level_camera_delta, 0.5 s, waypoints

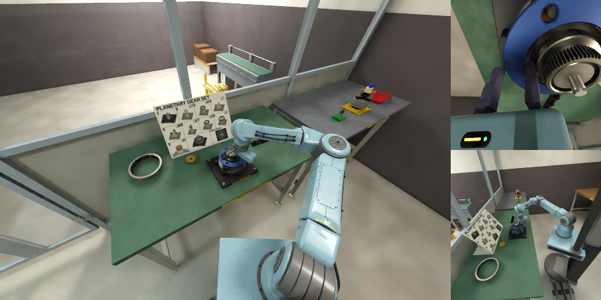R 69 571 484, -1 100 1, -72 -1 69, 33. Base. Head 2 46. Camera 672, 0 72 70, 100 0 0

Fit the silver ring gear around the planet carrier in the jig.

R499490502504500504500 B500500500
